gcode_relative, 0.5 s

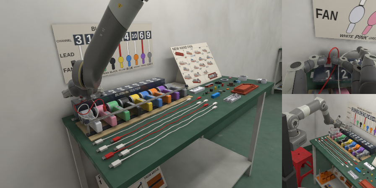R 924 -91 122, 76 -49 -43, -50 -86 9, 8, tips 0 -17 158, 30 95 176, 0 14 161, -30 95 176. Base. Camera 325 423 341, 45 -83 -33, -89 -45 -7

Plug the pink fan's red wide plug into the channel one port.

G91 G1 X1.1 Y-1.7 Z-1.1 A8.5 B15.1 C-0.2 S0.0
M100 (middle) 0.0 -0.5 0.1
